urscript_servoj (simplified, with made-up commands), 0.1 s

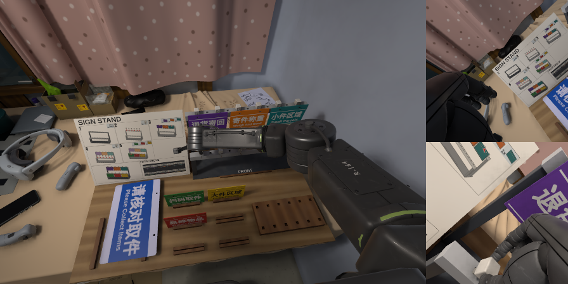R joints 69 13 -101 71 34 -62 78, 601 -28 214, 0 -11 -99, 100 0 0, 8, tips 13 25 104, 13 53 106, 5 38 53, -9 36 47, -18 35 43. L joints 72 135 -45 141 114 -63 16, 266 386 582, 0 0 -100, -100 0 0, 81, tips 13 10 103, 18 -89 104, 3 -90 105, -11 -90 102, -24 -88 86. Torso joints 916. Base. Head -8 50. Camera 129 -9 822, 64 -9 -77, -14 -99 0
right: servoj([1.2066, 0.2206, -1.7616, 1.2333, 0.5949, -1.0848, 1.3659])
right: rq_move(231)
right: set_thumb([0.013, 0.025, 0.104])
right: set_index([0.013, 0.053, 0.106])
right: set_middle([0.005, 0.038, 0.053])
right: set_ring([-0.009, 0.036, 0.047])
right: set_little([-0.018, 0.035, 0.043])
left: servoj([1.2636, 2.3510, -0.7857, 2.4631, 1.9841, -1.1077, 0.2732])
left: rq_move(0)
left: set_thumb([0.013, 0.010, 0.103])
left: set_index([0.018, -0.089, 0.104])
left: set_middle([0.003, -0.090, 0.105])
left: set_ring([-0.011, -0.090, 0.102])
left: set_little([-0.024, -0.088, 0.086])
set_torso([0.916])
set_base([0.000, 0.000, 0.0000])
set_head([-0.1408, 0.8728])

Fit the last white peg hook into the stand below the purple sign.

right: servoj([1.1866, 0.2082, -1.7651, 1.2013, 0.5814, -1.0638, 1.3673])
right: rq_move(255)
right: set_thumb([0.013, 0.034, 0.101])
right: set_index([0.014, 0.044, 0.103])
